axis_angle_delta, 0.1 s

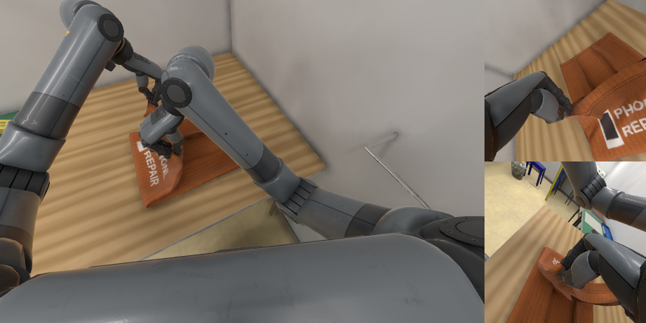R 391 148 164, 0 1 -100, -23 97 1, 0, tips 16 32 124, 24 48 124, 6 48 125, -13 47 121. L 597 213 162, -12 24 -96, -44 86 27, 0, tips 14 -42 122, 23 -45 123, 6 -51 125, -13 -47 121. Base. Camera 117 -6 564, 50 -5 -86, -10 -99 0

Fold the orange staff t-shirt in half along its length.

right position: 0.4 -1.0 0.1; rotation: 0.00 0.01 -1.00 1.5; thumb: 0.5 3.4 -1.5; index: -0.1 -1.9 -0.9; middle: 0.0 -1.1 -0.6; ring: 0.0 0.0 0.0
left position: 0.5 -1.5 0.1; rotation: -0.04 -0.31 -0.95 1.6; gripper: 0.1; thumb: 0.7 -3.0 -1.6; index: -0.1 1.5 -0.8; middle: 0.0 1.2 -0.6; ring: 0.0 0.0 0.0
base: 0.0 0.0 1.6
